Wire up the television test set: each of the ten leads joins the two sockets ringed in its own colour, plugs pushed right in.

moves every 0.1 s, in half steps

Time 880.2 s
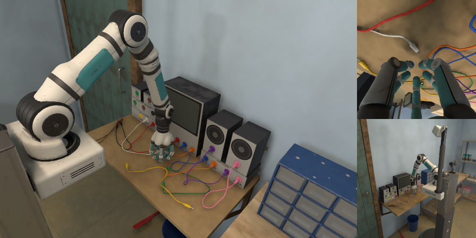C533 R493695465500599486557489419029t500478646i520493646m513518646r487518646l478493647e464541441

hold
R500498497
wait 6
R499500499
hold
hold
R501498499
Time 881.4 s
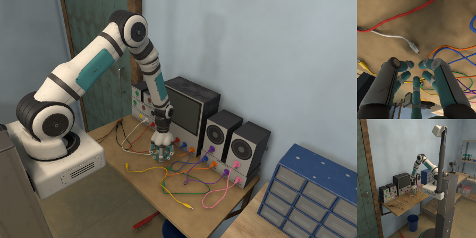C533 R493695465500599486557489419029t500478646i520493646m513518646r487518646l478493647e464541442

R501498499500498500500
R500498503500490500500
R497500508501482499500
R497500511501480499500
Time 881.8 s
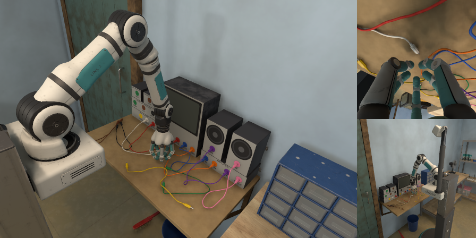C533 R493695466501599486562488423029t500478646i520493646m513518646r487518646l478493647e464541442

R497502511500478500500
R498502513500476500500
R497504511500476500500
R498504513500474500500
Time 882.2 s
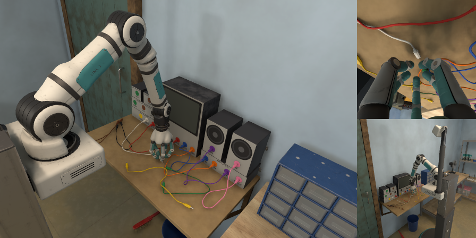C533 R493696470504599486575488435029t500478646i520493646m513518646r487518646l478493647e462542444

R497506514500474500500
R497506514501474501500
R497508511501476501500
R498508510500478500500
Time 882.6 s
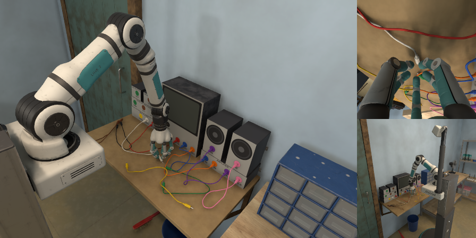C533 R492698473506599487587489451029t500478646i520493646m513518646r487518646l478493647e461544446

R498510510501480499500
R498510507501484499500
R499512504500488500500
R500512503500492500500
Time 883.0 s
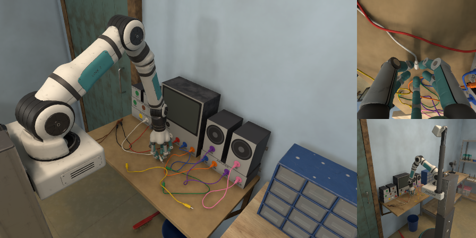C533 R492701475508599488592488463029t500478646i520493646m513518646r487518646l478493647e461546448

R500514500
R500514497
R500516497
R500514497
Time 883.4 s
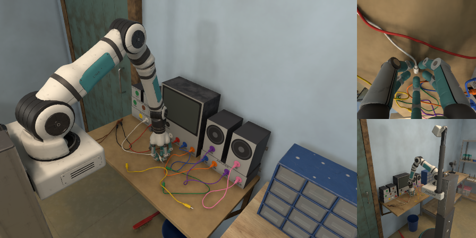C533 R492704476508599488593488464029t500478646i520493646m513518646r487518646l478493647e462549450

R500512497
R500506497
R500502497
hold
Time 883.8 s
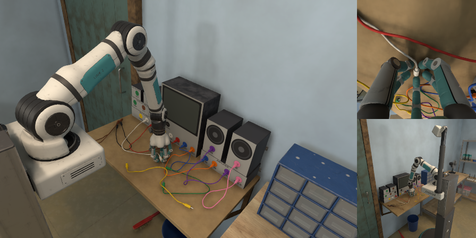C533 R492706476508599488593488464029t500478646i520493646m513518646r487518646l478493647e462551450

Rt500503500i498501500m498498500r500501500l504501499
Rt500505500i496502500m497497500l505502499
Rl505502500
Rt500505500i496502500m497496500l504501500
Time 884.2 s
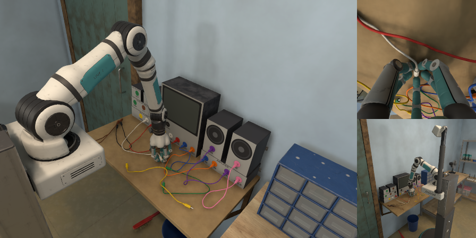C533 R492706476508599489593488464024t500482647i518494646m511515646r486519646l483495646e462551450

Rt500505500i501500500m498496500l504501500
Rt500499500i501500500m498496500l505501500
Rm497496500
Rm497496500l505502500
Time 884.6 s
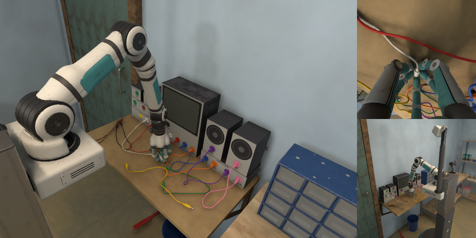C533 R492706476508599489593488464022t500482647i519495647m509511647r486520646l487495647e462551450

Rm499500500l505502500
Rt500506498i493502497m496495496r503495498l506502496
Rt500514493i482505490m489486488r510485491l517506488
Rt500520488i473508482m483478480r516478484l525509479
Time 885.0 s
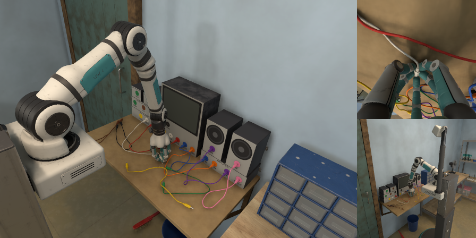C533 R492706476508599488593488464017t500485645i517496646m508510646r488517645l490496646e462551450

Rt500519488i473508481m483477479r516478482l527510478
Rt500517489m483477479r515479484
Rr513482487
Ri473506482
Rl525510480
R500498497501498501500
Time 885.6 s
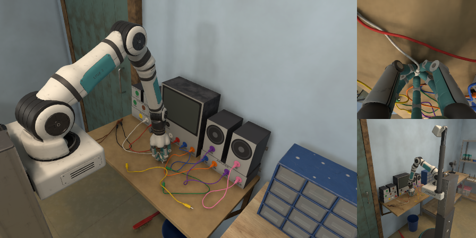C533 R492706476508599488593488464014t500487645i516496645m507510646r490515644l490496646e462550450

R501494496
R504486490500494500500
R507472485500484500500
R507470487500468500500m484476478
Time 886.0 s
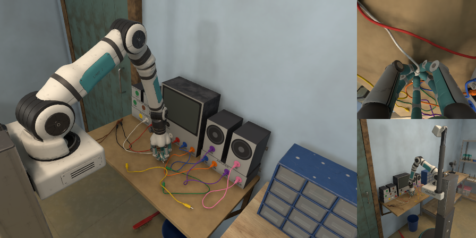C533 R493703474509599489595488470013t500487645i516497645m507510646r490515644l490496646e462548448

R506480494500448500500
R503490503500436500500
R500494506500432500500
R500496506500432500500
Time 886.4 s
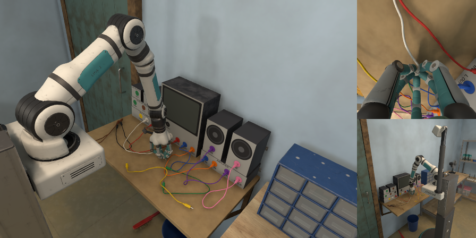C533 R494700475513599494598488515013t500487645i516497645m507510646r490515644l490496646e461544447

R500498506500432500500
R500498506500432500500i473505481l525511479
R500498506500432500500
R500498506500434500500
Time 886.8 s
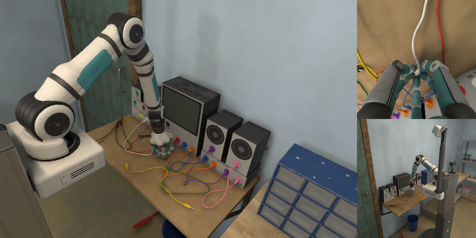C533 R494700477514599501577488562013t500487644i516497645m507510646r490515644l490496646e461544446

R501500510500434500500
R504504513500438500500
R507506513500444500500
R508506514500446500500
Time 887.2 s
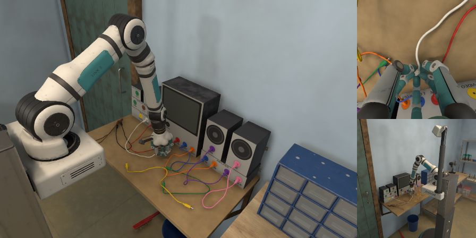C533 R494701480513599507541489590013t500487644i516497645m507510646r490515644l490496646e462545446

R508506514500448500500i473504482m484475478l525511480
R508508514500448500500
R508512511501454501500
R508516511503462500500
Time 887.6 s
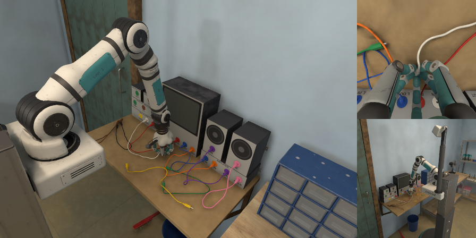C533 R496704484509599511505489599013t500487645i516497645m507510646r490515644l490496646e465548446

R507516507501472499500
R503510503500486500500
R501504499500494500500
Rt500517489i474507482m483477480r514481485l526509480
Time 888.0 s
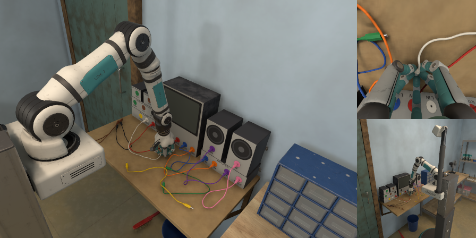C533 R497706485508599513492488599013t500487645i516496645m507510646r490515644l490496646e466550447

hold
hold
hold
hold
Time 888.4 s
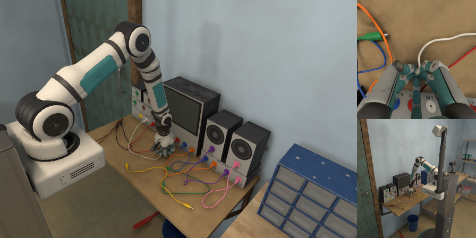C533 R497706485508599513491488599013t500487645i516497645m507510646r490515644l490496646e466550447

R500498497500500500500
hold
hold
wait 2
Rt500513492i478505486m487481484r512484488l520508484
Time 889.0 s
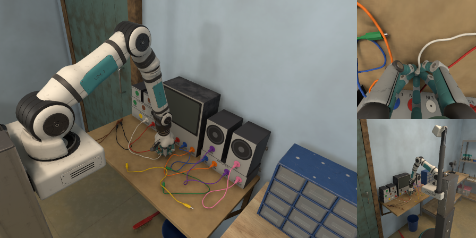C533 R497706486508599513491488599013t500487645i516497645m507510646r489515644l490496646e466550447

Rt500501498i492500495m496494494r505494496l505503494
Rt500490502i505496501m506507500r497504502l489498500
Rt500488502i509495501m508511501r495506502l486496501
Rt500488502i509495502m509512502r495508503l484496502
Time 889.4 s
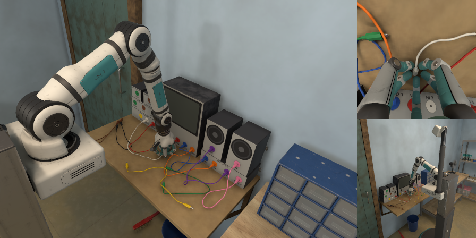C533 R497706485508599513491488599029t500477646i521493646m512517646r486518646l480493645e466550447

Rt500494501i506497501m505507501l491497502
Rt500499500i502499501r499502501l497499501
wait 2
R500500497
R500498497
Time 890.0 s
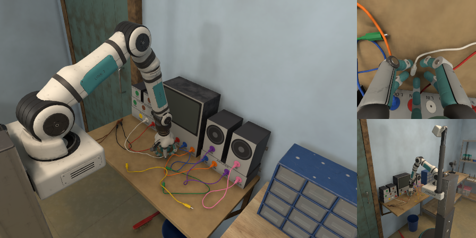C533 R497706485508599513491488599037t500474647i525491647m515521646r485522647l475492647e466550447

R500496497
R499490499
R499482499
R500468497
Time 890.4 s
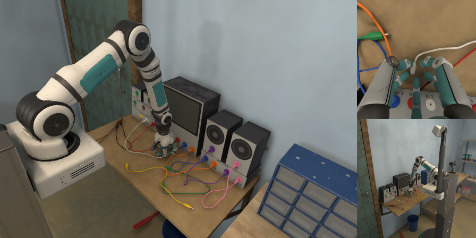C533 R497704485508599513491488599037t500474647i525491647m516521646r485521647l475492647e466549446

R500454497
R500446497
R500444497499500501500
R500460497
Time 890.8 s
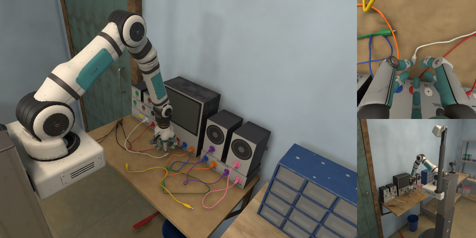C533 R497693485508599512491488599037t500474647i525491647m516521646r485521647l475492647e462540442

R500484497
hold
hold
hold
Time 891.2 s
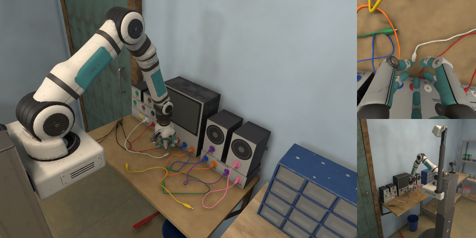C533 R497691485508599512491489599037t500474647i525491647m516521646r485521647l475492647e462539442

R499498496501504499500t500501500i499501500r501499500l501501500
R497498494503510500500t500504500i495502500m498497501r503496500l504502500
R496498493507522499500t500508500m496494501r503495500l508503500
R496498490510536499500t500505500i494502500m494492500r503495500l505502500
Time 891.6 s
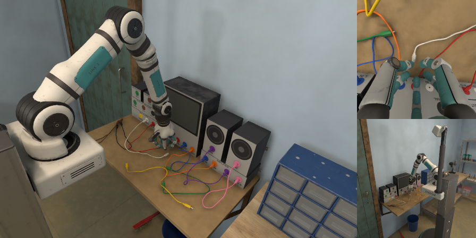C533 R497691485509599514500486599030t500478647i522493647m514519647r487519647l478493647e461538441

R493498487513546499500t500505500i494502500m496495500r503495500l506502500
R493498487516552499500i496501499m498497499r502497499l503501499
R492500486518554499500t500506497i492503495m495493495r505493495l509503495
R492500486518556499500t500501500i498501500m499498500r501498500l502500500
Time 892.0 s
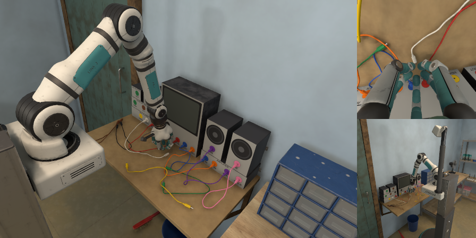C533 R495691483517597520537475590017t500483646i516495646m510513646r490514646l484495646e460536441

R490500487518554502500t500504499i494502498m497495498r504495498l505501498
R492498489521552505500t500510495i486504492m492489492r509489492l513504492
R493498487524552505500t500499501i501500501m501501501r500501501l499500501
R492500486524552505500t500497502
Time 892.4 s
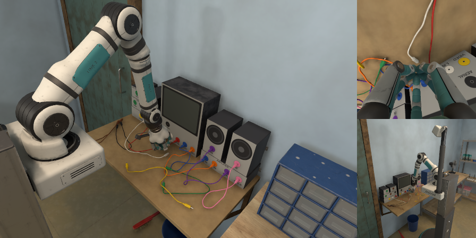C533 R494691481524593527569464563006t500488644i510496644m506508644r494509643l490496643e459536440

R492500486523552506500i505499503m503504503r497504503
R493500487524552508500
R493500487527550508500
R492500486527548510500
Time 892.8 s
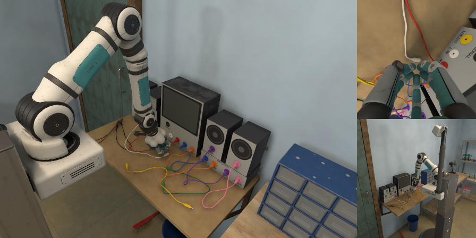C533 R492692478531589533589461524015t500484647i514495646m509512646r491513646l486496646e459536441

R492500486527548510500
R492502486528548512500
R493502487529548513500
R495502486529548513500
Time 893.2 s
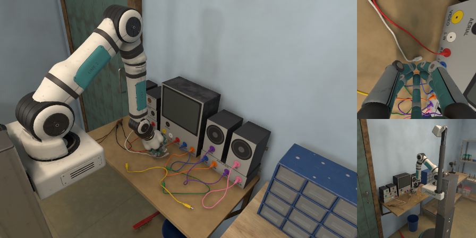C533 R491692476536585539593469482015t500484647i515495646m509512646r491513646l486496646e460538442

R493502487531546515500
R493504487531546515500
R493504487532544516500
R493506487534544518500
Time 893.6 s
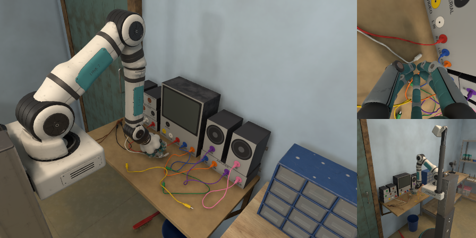C533 R490693474541579545583488445015t500484647i515495646m509512646r491513646l486496646e462541444

R495508489532542519500
R496510490531540518500
R496512490527534516500
R496512493521526513500
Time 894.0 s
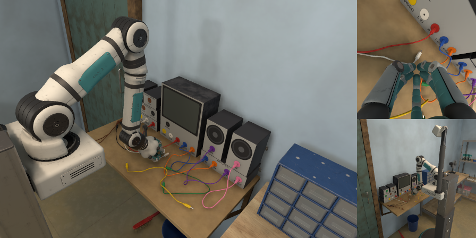C533 R489695472545574550563514423015t500484647i515495646m509512646r491513646l486496646e465547446

R499508496513516507500
R499504496507506504500
R500500497
R500500497500500500500
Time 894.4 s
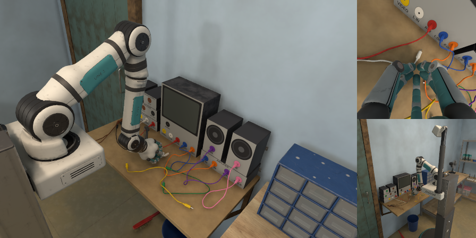C533 R488697472545573551556522420015t500484647i515495646m509512646r491513646l486496646e466550447

hold
hold
hold
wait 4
R508498506
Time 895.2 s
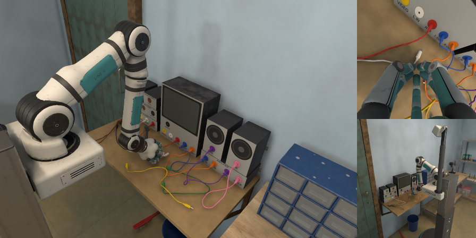C533 R488697472545573551556521420015t500484647i515495646m509512646r491513646l486496646e466550447

R517500514
R519502520
R519502520
R521502522
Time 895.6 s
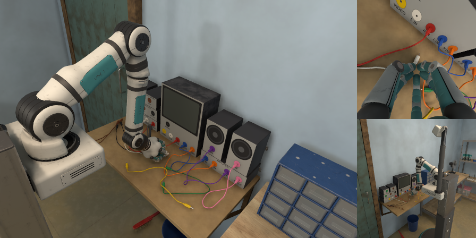C533 R492697477545573551556521420015t500484647i515495646m509512646r491513646l486496646e466550447

R521504522
R521506522
R519508520
R517508517
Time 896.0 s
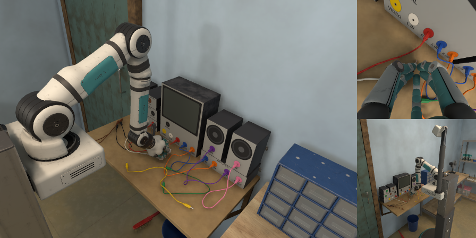C533 R497699482545573551556521420015t500484647i515495646m509512646r491513646l486496646e467552448

R514510514
R508512509
R506512503
R503512500
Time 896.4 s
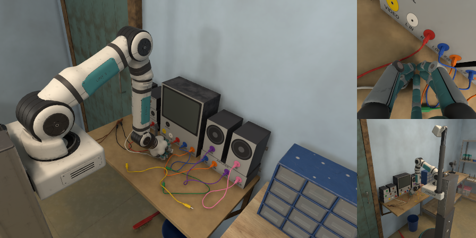C533 R499702485545573551556521420015t500484647i515495646m509512646r491513646l486496646e467554449

R500514497
R499516496
R500516497
R500514497r496499501l498502501
